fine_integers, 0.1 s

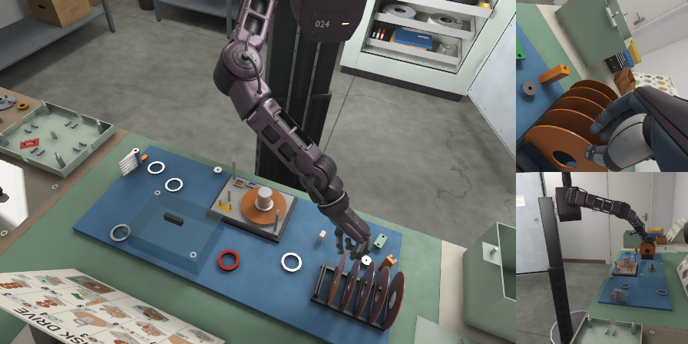R 625 -58 152, 34 -10 -94, 49 87 8, 13, tips 13 26 105, 20 52 105, 5 52 105, -8 34 55, -18 33 50. Base. Camera 943 -337 799, -66 13 -74, 14 99 5
62522,-5812,15191,7219,26888,-114,1299,1252,2644,10484,1971,5187,10535,520,5219,10550,-844,3377,5502,-1830,3299,4985,0,0,0

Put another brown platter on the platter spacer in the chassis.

63092,-6145,13499,7220,26877,-131,1301,1258,2638,10486,1998,5163,10554,518,5237,10557,-848,3392,5546,-1808,3268,5019,3,5,1
